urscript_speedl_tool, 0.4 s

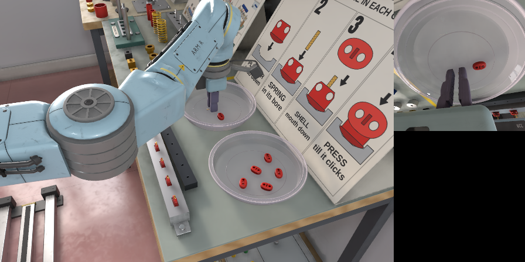R 30 430 579, 0 100 0, 27 0 -96, 9. Base. Camera 445, -1 66 75, 100 2 0

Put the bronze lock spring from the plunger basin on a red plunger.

speedl(in_tool([0.000, 0.000, 0.000, 0.00, 0.00, 0.00]), a=5)
rq_move(253)
set_base([0.000, 0.000, 0.000])
